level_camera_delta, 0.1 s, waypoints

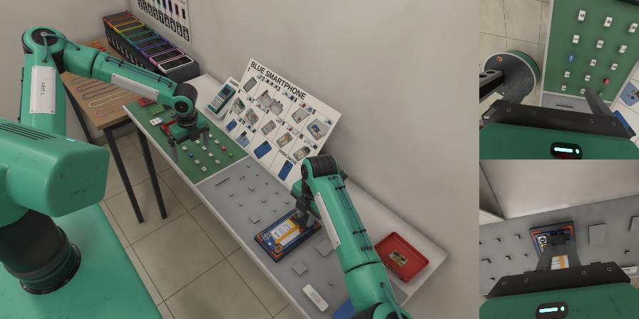R 200 792 537, -1 100 -1, 62 0 -79, 27. L -158 753 781, 0 100 0, 79 0 62, 110. Base. Camera 839, 1 71 70, 100 -1 0

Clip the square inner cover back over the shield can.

R500500500500500500496 L500500500500500501500 B500500500
